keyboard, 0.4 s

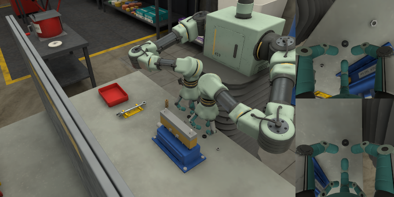R 147 733 853, 0 100 0, 99 0 -11, 31, tips 0 -23 133, 20 11 132, -20 12 133. L 196 732 722, 0 100 0, 34 0 -94, 31, tips 0 23 132, 20 -12 132, -20 -12 132. Base. Camera 777, -4 60 80, 100 7 0

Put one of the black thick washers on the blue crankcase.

R> d1 f32 w1 L> d1 f32 s1 x1
